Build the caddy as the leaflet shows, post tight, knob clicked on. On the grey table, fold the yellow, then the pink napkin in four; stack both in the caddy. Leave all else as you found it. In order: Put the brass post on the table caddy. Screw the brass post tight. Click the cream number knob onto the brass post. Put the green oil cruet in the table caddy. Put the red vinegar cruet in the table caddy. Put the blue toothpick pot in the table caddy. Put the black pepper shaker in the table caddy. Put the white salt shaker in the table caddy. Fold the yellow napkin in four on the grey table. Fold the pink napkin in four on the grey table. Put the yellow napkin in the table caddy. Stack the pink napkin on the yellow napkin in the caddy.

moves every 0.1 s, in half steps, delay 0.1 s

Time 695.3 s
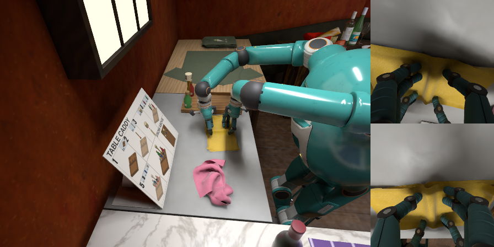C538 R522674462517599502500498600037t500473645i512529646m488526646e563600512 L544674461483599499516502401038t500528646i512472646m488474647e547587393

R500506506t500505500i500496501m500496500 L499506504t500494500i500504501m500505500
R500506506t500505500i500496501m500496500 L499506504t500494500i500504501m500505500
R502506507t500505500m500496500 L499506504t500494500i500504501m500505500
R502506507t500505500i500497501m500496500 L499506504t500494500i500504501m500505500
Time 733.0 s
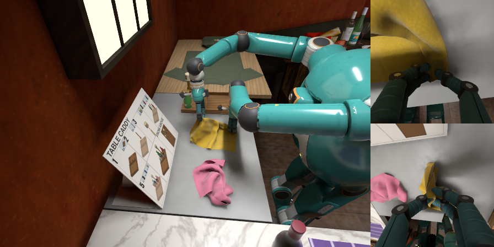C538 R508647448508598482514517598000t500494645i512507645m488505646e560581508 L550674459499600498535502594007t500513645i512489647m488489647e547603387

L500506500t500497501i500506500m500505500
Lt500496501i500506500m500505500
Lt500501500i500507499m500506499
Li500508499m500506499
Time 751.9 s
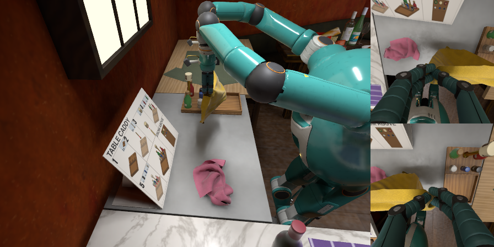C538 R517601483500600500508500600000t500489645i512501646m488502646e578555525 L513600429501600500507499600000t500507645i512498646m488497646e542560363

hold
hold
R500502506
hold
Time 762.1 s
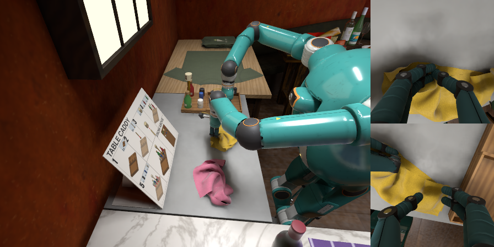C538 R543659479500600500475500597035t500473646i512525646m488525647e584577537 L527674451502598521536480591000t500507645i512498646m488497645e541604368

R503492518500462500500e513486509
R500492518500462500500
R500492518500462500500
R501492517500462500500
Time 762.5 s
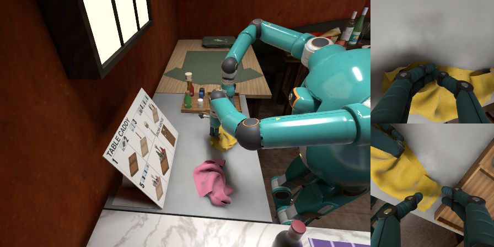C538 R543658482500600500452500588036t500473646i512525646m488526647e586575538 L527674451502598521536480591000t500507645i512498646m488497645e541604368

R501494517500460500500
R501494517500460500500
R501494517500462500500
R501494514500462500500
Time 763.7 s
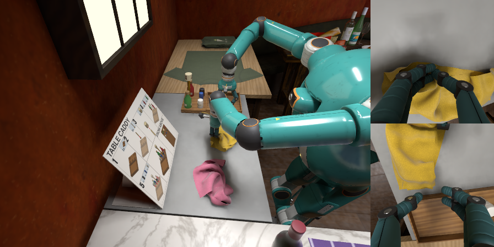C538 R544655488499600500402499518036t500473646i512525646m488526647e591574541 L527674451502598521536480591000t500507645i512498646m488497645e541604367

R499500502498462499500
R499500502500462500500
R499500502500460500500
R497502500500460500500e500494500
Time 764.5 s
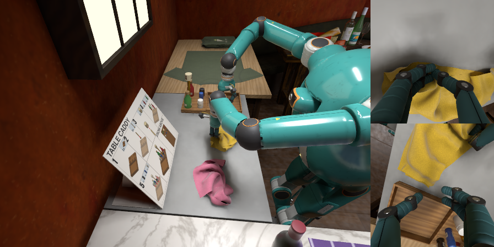C538 R543655489500600500408500461036t500473646i512525646m488526647e591573541 L527674451502598521536480591000t500507645i512498646m488497645e541604367

R499500502500462500500
R499502502500462500500
R499502502500462500500
R499500502500462500500
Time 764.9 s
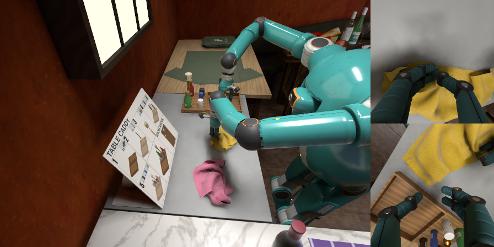C538 R543655489500600500423500436036t500473646i512525646m488526647e591574541 L527674451502598521536480591000t500507645i512498646m488497645e541604367

R499500502500462500500
R499500502500460500500
R497500500500460500500e502494501
R497500500500462500500
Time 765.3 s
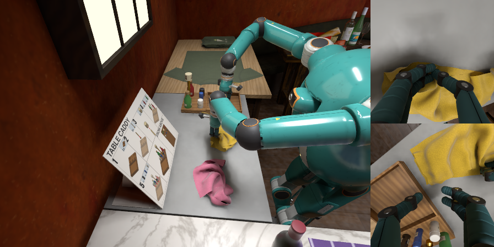C538 R543655489500600500445500416036t500473646i512525646m488526647e591574542 L527674451502598521536480591000t500507645i512498646m488497645e541604367

R497500500497462500500
R499502502498462499500
R497504500495462496500
R495504496493464496500
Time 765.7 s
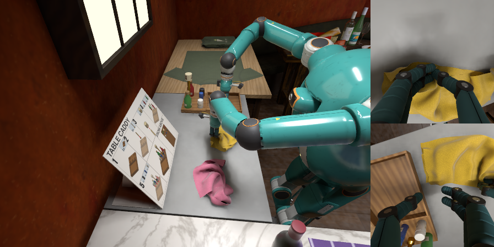C538 R543655489500600500471500404036t500473646i512525646m488526647e591574542 L527674451502598521536480591000t500507645i512498646m488497645e541604367

R497506495491464495500
R498506496490462494500
R495506496490462494500
R495506496491464495500e490502494
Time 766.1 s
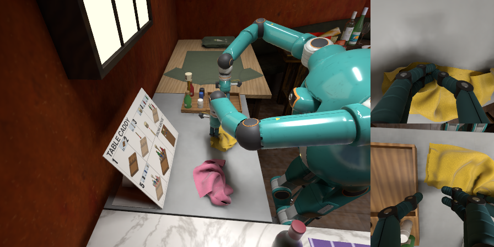C538 R543656488505600494499494400036t500473646i512525646m488526646e591576541 L527674451502598521536480591000t500507645i512498646m488497645e541604367

R497506495491464495500
R497504495491462495500
R497506495492462493500
R495506496492462493500
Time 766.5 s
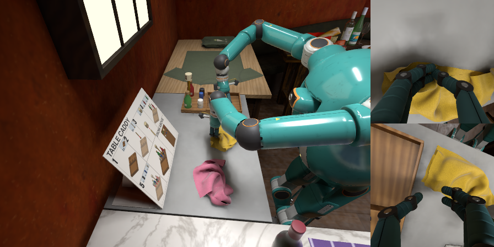C538 R542657487512599489530486405036t500473646i512525646m488526647e588578540 L527674451502598521536480591000t500507645i512498646m488497645e541604367

R495506496490464494500
R497506495490464494500
R497506495491462495500
R495506496491462495500
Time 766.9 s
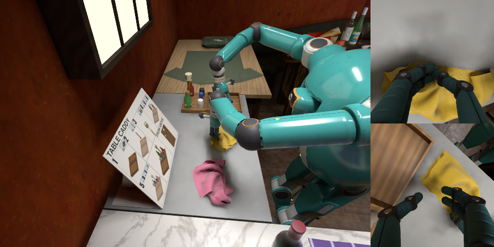C538 R541659486521597487553478418036t500473646i512525646m488526647e585581538 L527674451502598521536480591000t500507645i512498646m488497645e541604367

R497506495491464495500
R497506495491464495500e482506484
R495506493491462495500
R495504493492462493500
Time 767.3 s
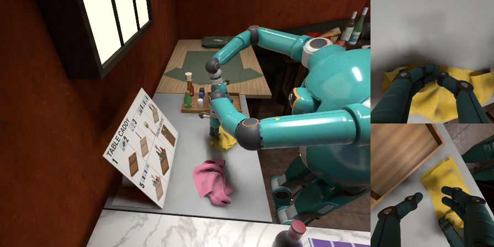C538 R541660485527595488571472435036t500473646i512525646m488526647e582582536 L527674451502598521536480591000t500507645i512498646m488497645e541604367

R497508495491464492500
R495506496491464495500
R497506495491462495500
R497506495491462495500
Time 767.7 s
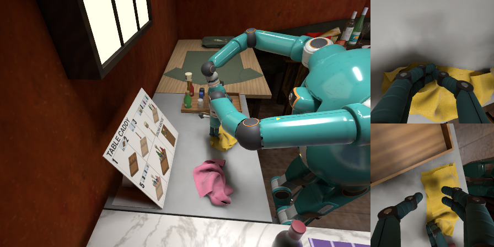C538 R540661484535593491585464463036t500473646i512525646m488526646e577586531 L527674451502598521536480591000t500507645i512498646m488497645e541604368

R497506495491466495500
R498510496492468493500e483506483
R501522496495478496500
R503534497498490499500
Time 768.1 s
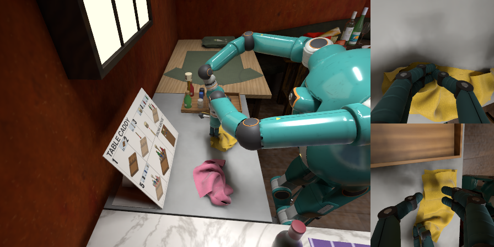C538 R540662483541591494590459485036t500473646i512525646m488526647e574587528 L527674451502598521536480591000t500507644i512498646m488497645e541604368

R506542500500496500500
R506542500
R503526500
R500508500
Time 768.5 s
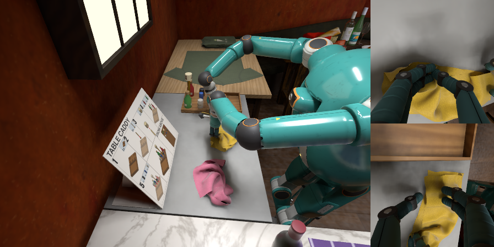C538 R541670482542591496590458490036t500473646i512525646m488526646e573592527 L527674451502598521536480591000t500507644i512498646m488497645e541604368

hold
hold
R503504500t500505500i500496500m500496500
R503506500m500495500
R506504500t500505500i500496500
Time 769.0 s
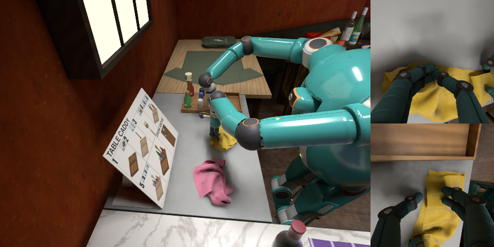C538 R542671482542591496590458490034t500474646i512525646m488525646e573592527 L527674451502598521536480591000t500507645i512498646m488497645e541604367

R506504500t500505500i500496500m500495500
Rt500505500i500496500m500495500
R503504500t500505500i500496500m500495500
R506504500t500505500i500496500m500495500
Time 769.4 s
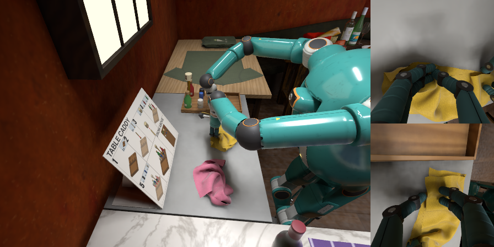C538 R543672482542591496590458490021t500481646i512520646m488519647e574593528 L527674451502598521536480591000t500507644i512498646m488497645e541604367

R506504500t500505500i500496500m500495500
R506502500t500505500i500496500m500495500
Rt500505500i500496500m500495500
R503502500t500505500i500495500m500495500
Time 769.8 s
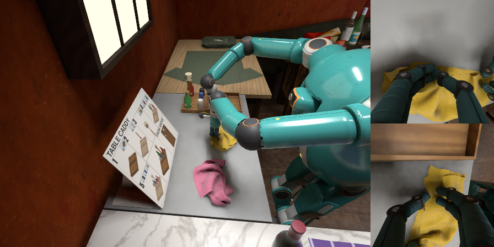C538 R544673482542591496590458490010t500487646i512515646m488513647e574593528 L527674451502598521536480591000t500507645i512498646m488497645e541604367

R503504500t500505500i500495500m500495500
R503504500t500505500i500495500m500495500
Rt500505500i500495500m500495500
R500500500t500505500i500495500m500495500
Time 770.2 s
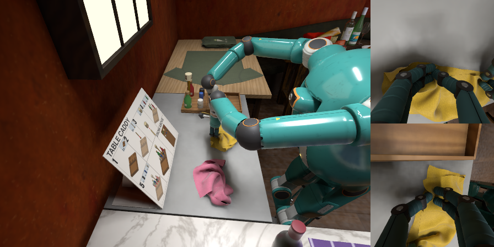C538 R545673482542591496590458490000t500493646i512510647m488508647e574593528 L527674451502598521536480591000t500507645i512498646m488497645e541604367

Rt500505500i500495500m500494500
Ri500494500m500494499
Rt500503499i500493500
Rt500508497i500495498m500493497
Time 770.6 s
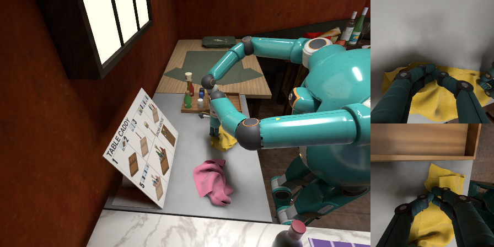C538 R545673482542591496590458490000t500495647i512506648m488506648e574593528 L527674451502598521536480591000t500507645i512498646m488497645e541604367

Rt500514493i500491495m500489495
Rt500519490i500487493m500485493
Rt500518490i500486493m500486493
hold
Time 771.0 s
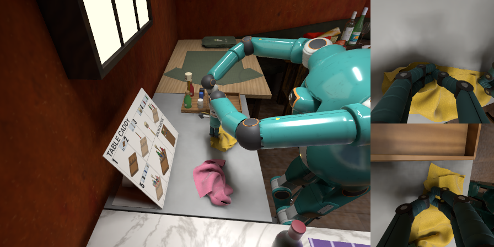C538 R545673482542591496590458490000t500497646i512505647m488501647e574593528 L527674451502598521536480591000t500507645i512498646m488497645e541604367

R500500500
R500488500
R500474500
R499466502
R499468502e502478504
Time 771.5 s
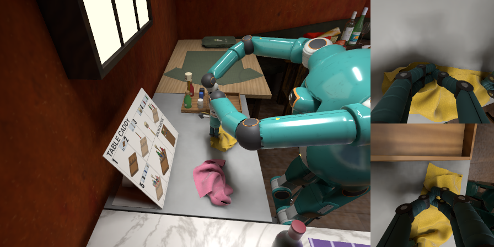C538 R545671482542591496590458490000t500497646i512505647m488500646e575592529 L527674451502598521536480591000t500507645i512498646m488497645e541604367

R500478500e502482501
hold
hold
hold
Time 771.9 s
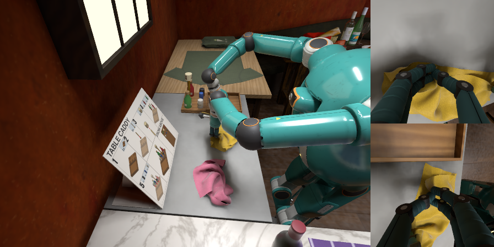C538 R545666482541591496590458490000t500497646i512505647m488500646e575588529 L527674451502598521536480591000t500507645i512498646m488497645e542604368

hold
R480504499500500503500
R462506498499500507500
R449506498501500511500
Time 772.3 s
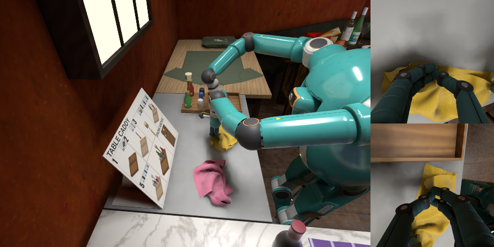C538 R544666482541591496591459490000t500497646i512505647m488500646e575589529 L527674451502598521536480591000t500507645i512498646m488497645e541604368

R446508498501502511500
R449510498501502511500
R452514501499500510500t500512493m500490495
R459518499
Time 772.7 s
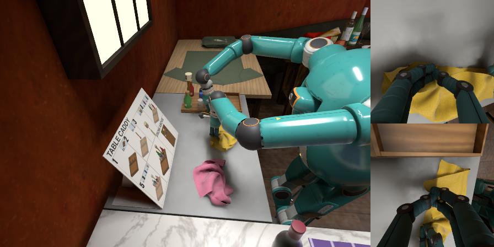C538 R533668482534594496593466489000t500501644i512504647m488499646e571591525 L527674451502598521536480591000t500507645i512498646m488497645e542604368

R467522498500500503500
R472524502
R475522502
R486514501
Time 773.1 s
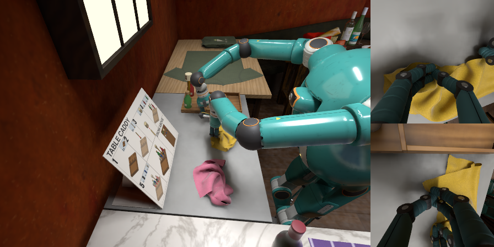C538 R525672482531595496594469490000t500501644i512504647m488498646e568594520 L527674451502598521536480591000t500507645i512498646m488497645e541604368

R494504500
Re497492500
hold
hold
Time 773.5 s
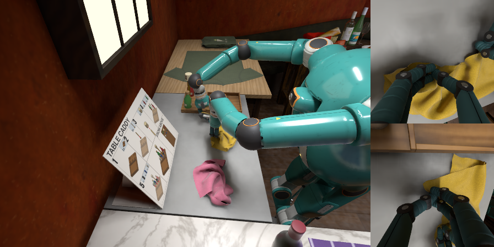C538 R523674482531595496594469490000t500501644i512504647m488498646e567594519 L527674451502598521536480591000t500507644i512498646m488497645e541604367

hold
hold
hold
hold
R500502500
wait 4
R500480500
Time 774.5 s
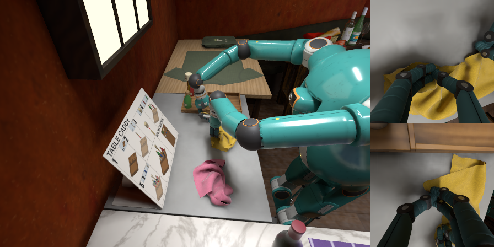C538 R523674482531595496594469490000t500501644i512504647m488498646e567594519 L527674451502598521536480591000t500507645i512498646m488497645e541604367

R500462500500502500500t500510494i500489494m500493496
R499460502503510503500t500497498i500499497m500504499
R502472501505520504500t500484500i500514499m500517500
R502484501505528504500t500472502i500521500m500523501
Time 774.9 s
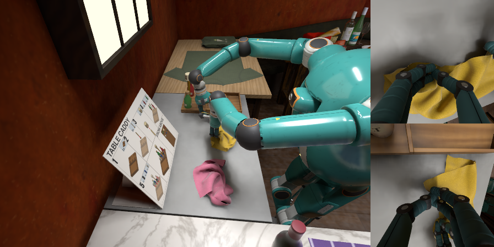C538 R523668482530595496594470486000t500501644i512504646m488499645e568591520 L527674451502598521536480591000t500507645i512498646m488497645e541604367

R503492503506536505500t500469503i500524501
R504496501508538507500t500482502i500513501m500517502
R504496501508538507500t500495500i500505500e514484517
R504496501508538507500t500501500i500499500
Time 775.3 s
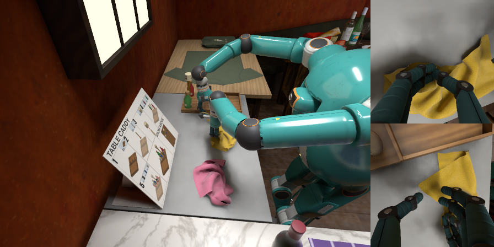C538 R524665482524597494589475462035t500472645i512526647m488521646e570589524 L527674451502598521536480591000t500507645i512498646m488497645e541604367

R503494503508538507500i500499500m500502500
R504494501506538505500
R504494501505538507500
R504496501508538507500
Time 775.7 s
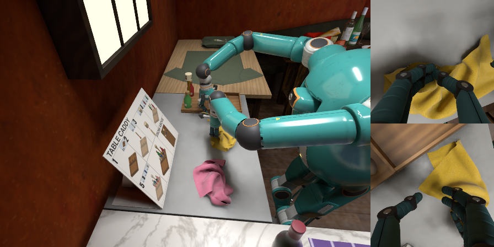C538 R525664482517598493576482437037t500472645i512526647m488526647e573586528 L527674451502598521536480591000t500507645i512498646m488497645e541604367

R503496500508538507500
R503496500508538507500
R503496503508538507500e509484508
R504496501508536507500
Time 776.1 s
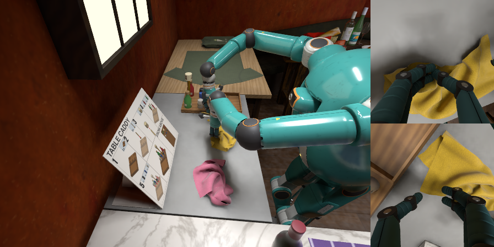C538 R525663482509599494555490417036t500472645i512526647m488526647e576584530 L527674451502598521536480591000t500507645i512498646m488497645e541604367

R504496501508536507500
R504496501506538505500
R503496500506536505500
R503496500506528505500
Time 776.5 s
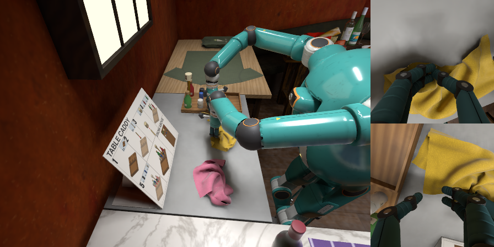C538 R526662483503600497530497405036t500472645i512526647m488526647e577581532 L527674451502598521536480591000t500507645i512498646m488497645e541604368

R502498501505520504500
hold
hold
hold
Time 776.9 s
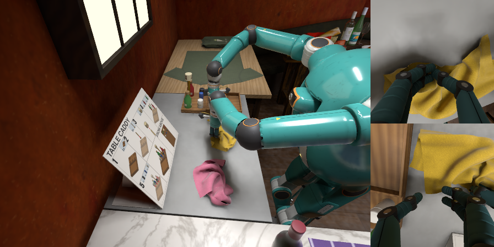C538 R526661483500600500515500401036t500472645i512526647m488526647e578581532 L527674451502598521536480591000t500507645i512498646m488497645e541604368

R497514495498500499500t500501500i500499500m500499500
R492528491497500500500
R491542489497498500500
R491548489
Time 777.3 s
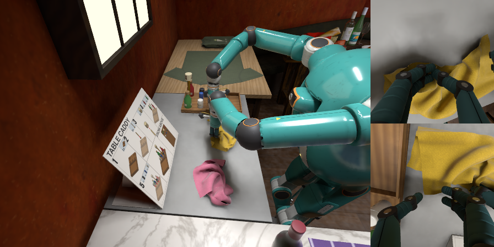C538 R526664482500600499515499401035t500473645i512526647m488526647e577582531 L527674451502598521536480591000t500507645i512498646m488497645e541604368

R492546493e486520488
R497534497
R500520500
hold
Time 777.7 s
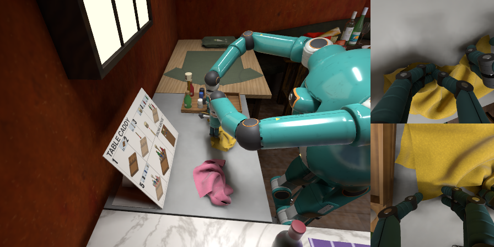C538 R525673480500600499516499401035t500473645i512525647m488525647e574587529 L527674451502598521536480591000t500507645i512498646m488497645e541605367

hold
hold
hold
R497504500
R497508500
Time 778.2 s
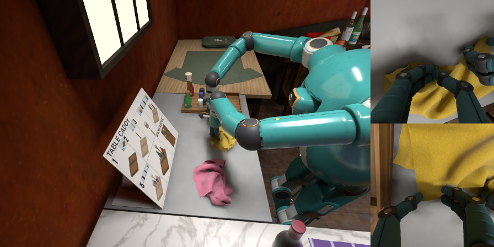C538 R525674480500600499516499401035t500473645i512525647m488525647e574587529 L527674451502598521536480591000t500507645i512498646m488497645e541604367

R500508500
R500510500
hold
R500508500t500504500i500495500m500495500
hold
Rm500495500
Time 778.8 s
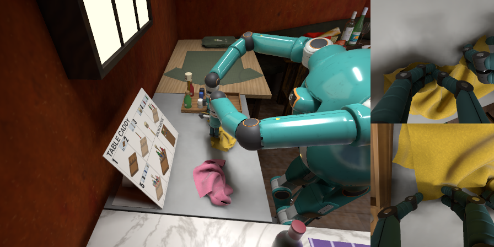C538 R524675480500600499516499401033t500474645i512524646m488524647e574588529 L527674451502598521536480591000t500507645i512498646m488497645e541604367

R501506498t500504500i500496500m500495500
Rt500504500i500496500m500495500
Rt500504500i500496500m500495500
Rt500504500i500496500m500495500
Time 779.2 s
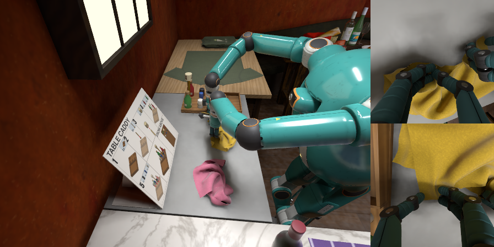C538 R524675480500600499516499401024t500477645i512519646m488518647e574588529 L527674451502598521536480591000t500507645i512498646m488497645e541605367

Rt500504500i500496500m500495500
Rt500504500i500496500m500495500
Rt500504500i500496500m500495500
Rt500504500i500496500m500495500
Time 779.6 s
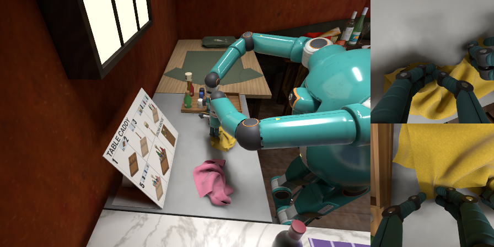C538 R524675480500600499516499401016t500480645i512514646m488512647e574588529 L527674451502598521536480591000t500507645i512498646m488497645e541605367

R503508500t500504500i500496500m500495500
Rt500504500i500496500m500495500
Rt500504500i500496500m500495500
Rt500504500i500496500m500495500
